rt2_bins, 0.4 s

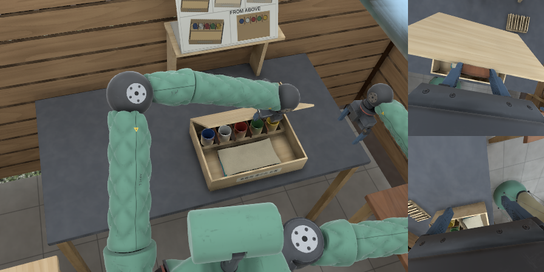R 453 -725 212, 1 21 -98, -100 5 0, 110. L 541 -363 335, 37 -2 -93, -5 -100 0, 60. Base. Camera -148 207 1450, 50 -24 -83, -34 -94 7

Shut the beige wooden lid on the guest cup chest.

0 128 128 128 128 128 128 0 109 129 109 128 127 128 130 128 128 128
